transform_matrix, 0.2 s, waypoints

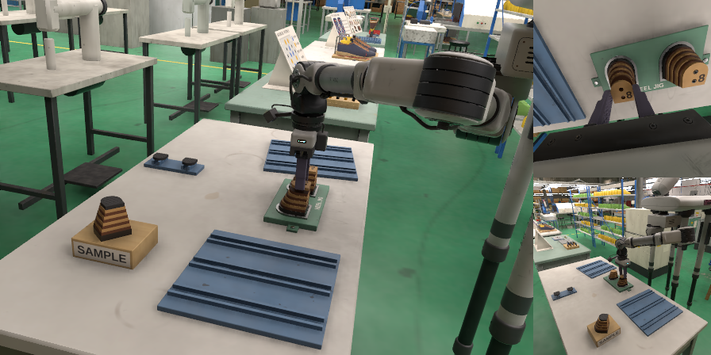R 575 93 90, -2 0 -100, 13 -99 -1, 37. Base. Camera 345 1025 494, 29 -87 -39, -93 -35 8
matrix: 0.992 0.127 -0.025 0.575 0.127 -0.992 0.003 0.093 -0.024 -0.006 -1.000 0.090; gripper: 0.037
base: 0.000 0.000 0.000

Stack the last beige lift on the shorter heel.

matrix: 0.992 0.127 -0.024 0.574 0.127 -0.992 0.003 0.092 -0.024 -0.006 -1.000 0.084; gripper: 0.028
